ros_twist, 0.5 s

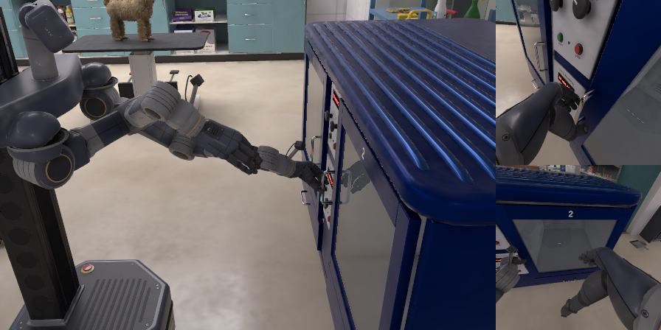R 519 -136 873, 24 45 -86, 89 -45 2, 96, tips 15 -12 123, 21 106 124, 4 106 125, -13 107 122, -28 104 102. L 789 148 617, 68 -25 -70, -34 -94 0, 36, tips 15 -20 124, 21 -72 125, 4 -71 125, -12 -72 122, -28 -74 109. Camera 558 -1093 1353, -1 89 -46, 100 0 -2

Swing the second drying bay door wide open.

right_twist: {linear: {x: 0.000, y: 0.000, z: 0.000}, angular: {x: 0.00, y: 0.00, z: 0.00}}
right_gripper: {position: 0.096}
right_thumb: {thumb_x: 0.000, thumb_y: 0.000, thumb_z: 0.000}
right_index: {index_x: 0.000, index_y: 0.000, index_z: 0.000}
right_middle: {middle_x: 0.000, middle_y: 0.000, middle_z: 0.000}
right_ring: {ring_x: 0.000, ring_y: 0.000, ring_z: 0.000}
right_little: {little_x: 0.000, little_y: 0.000, little_z: 0.000}
left_twist: {linear: {x: 0.006, y: -0.002, z: -0.003}, angular: {x: 0.00, y: 0.00, z: 0.00}}
left_gripper: {position: 0.023}
left_thumb: {thumb_x: 0.000, thumb_y: -0.010, thumb_z: 0.000}
left_index: {index_x: 0.000, index_y: 0.012, index_z: 0.000}
left_middle: {middle_x: 0.000, middle_y: 0.017, middle_z: 0.000}
left_ring: {ring_x: 0.000, ring_y: 0.016, ring_z: 0.000}
left_little: {little_x: 0.000, little_y: 0.016, little_z: 0.000}
